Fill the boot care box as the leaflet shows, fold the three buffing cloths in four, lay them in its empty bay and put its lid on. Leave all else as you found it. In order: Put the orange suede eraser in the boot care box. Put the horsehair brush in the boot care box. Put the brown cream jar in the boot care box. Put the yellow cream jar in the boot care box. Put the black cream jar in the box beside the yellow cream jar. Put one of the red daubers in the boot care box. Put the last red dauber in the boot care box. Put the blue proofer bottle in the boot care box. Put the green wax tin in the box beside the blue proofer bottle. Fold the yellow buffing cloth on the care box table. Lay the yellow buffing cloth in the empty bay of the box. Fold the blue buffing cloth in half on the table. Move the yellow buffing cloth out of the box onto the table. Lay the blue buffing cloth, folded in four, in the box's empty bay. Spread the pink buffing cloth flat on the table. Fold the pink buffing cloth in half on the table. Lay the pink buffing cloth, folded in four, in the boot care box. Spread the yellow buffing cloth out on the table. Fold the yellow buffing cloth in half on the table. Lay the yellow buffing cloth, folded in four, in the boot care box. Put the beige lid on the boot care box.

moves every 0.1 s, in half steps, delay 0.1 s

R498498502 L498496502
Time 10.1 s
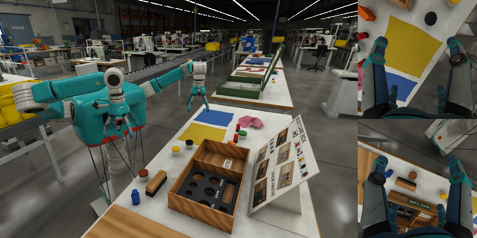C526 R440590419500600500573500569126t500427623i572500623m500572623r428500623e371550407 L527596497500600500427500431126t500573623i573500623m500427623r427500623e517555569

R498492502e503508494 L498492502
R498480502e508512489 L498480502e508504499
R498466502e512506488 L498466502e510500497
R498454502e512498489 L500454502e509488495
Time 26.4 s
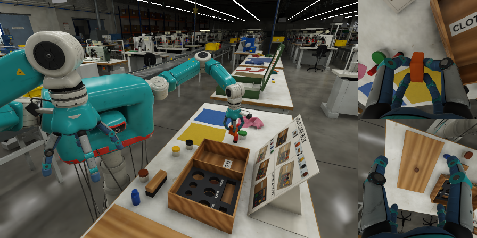C526 R448560334500600500582500558126t500427623i572500623m500572623r428500623e384538328 L571613465511599508483510402031t500522622i523500622m500478622r477500622e535538524

L472476421502526500500
L469490415500526500500
L468496413498526500500e536520444
L468498413500526500500
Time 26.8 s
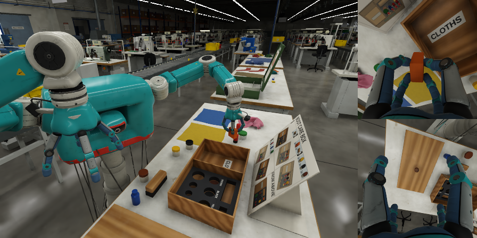C526 R448560334499600500582500558126t500427623i572500623m500572623r428500623e384538328 L565610449512599506466510406031t500522622i523500622m500478622r477500622e541542517

L468498413500528500500
L467500415500528500500
L467496415498526500500
L468496413498526500500
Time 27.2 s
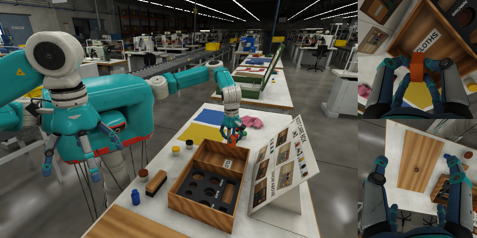C526 R448560334499600500582500558126t500427623i572500623m500572623r428500623e384538328 L558610430513599504447510416031t500522622i523500622m500478622r477500622e548547502

L469498415500528500500t500487494i483501493m500516494r518501492
L468498413500528500500e512514417
L468496413498526500500e506510416
L466496412498528500500
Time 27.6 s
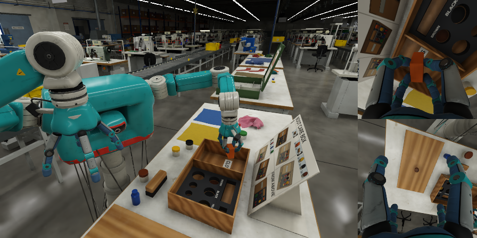C526 R448560334499600500582500557126t500427623i572500623m500572623r428500623e384538328 L551610409514599500430510430031t500522622i523500622m500478622r477500622e552551481

L467498415500528500500
L467498415500526500500
L467498415500526500500
L467496415498528500500
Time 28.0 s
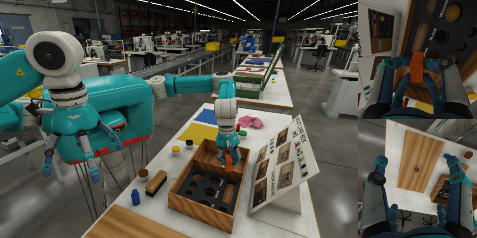C526 R448560334499600500582500558126t500427623i572500623m500572623r428500623e384538329 L544610392513599498418510443031t500522622i523500622m500478622r477500622e551554467

L467496415498528500500
L469498417498526500500
L473510432500524500500
L479520445500522498500
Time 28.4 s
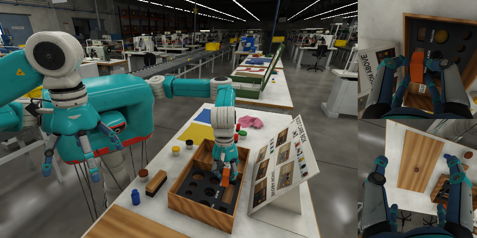C526 R448560334500600500582500558126t500427623i572500623m500572623r428500623e384538329 L537611372512599495408510463031t500522622i523500622m500478622r477500622e544557446

L487532462498514498500
L493542477
L497550490
L501552496500500500500
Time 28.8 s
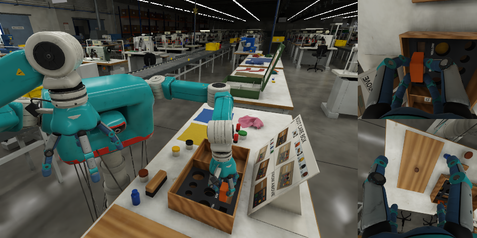C526 R448560334499600500582500558126t500427623i572500623m500572623r428500623e384538329 L535620365513599494406510469031t500522622i523500622m500478622r477500622e542562440

L502550500
L502544500
L502532502
L500518500
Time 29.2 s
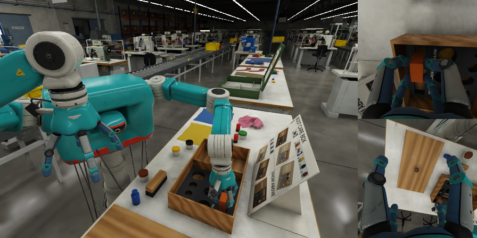C526 R448560334499600500582500558126t500427623i572500623m500572623r428500623e384538329 L536630365513599494406510469031t500522622i523500622m500478622r477500622e541566440

L500508502
hold
Li483501493m499516493r518501492
Li483501493m499516493r518501492
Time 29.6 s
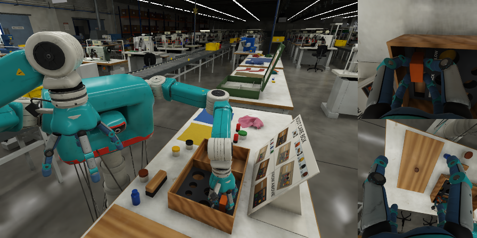C526 R448560334499600500582500558126t500427623i572500623m500572623r428500623e384538328 L536632365513599494406510469031t500522622i523500622m500478622r477500622e541568439

L498496500i483501493m499516493r518501492
Li483501493m499516493r518501492
L498500500i483501493m499516493r518501492
L498504500502502502500i483501493m499516493r518501492
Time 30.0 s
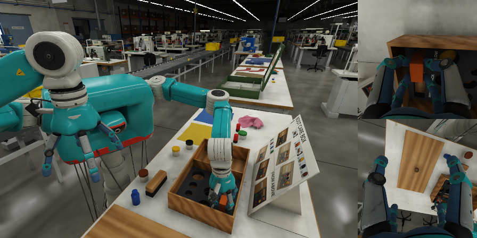C526 R448560334499600500582500558126t500427623i572500623m500572623r428500623e384538328 L536632365513599494406510469031t500522622i523500622m500478622r477500622e541568439

L498506498503502505500i483501493m499516493r518501492
L498506498501502504500i483501493m499516493r518501492
L498506498501502504500i483501493m499516493r518501492
Li483501493m499516493r518501492
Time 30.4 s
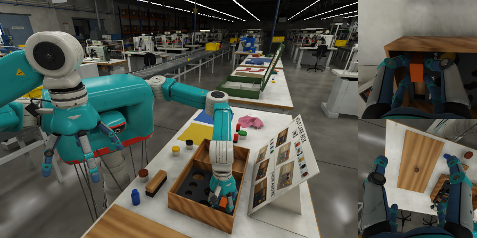C526 R448560334499600500582500558126t500427623i572500623m500572623r428500623e384538329 L536634364510599495405508470031t500522622i523500622m500478622r477500622e540569438

Li483501493m499516493r518501492
L498496502i483502493m499516493r518501492
Li483502493m499516493r518502492
Li483502493m499516493r518502492
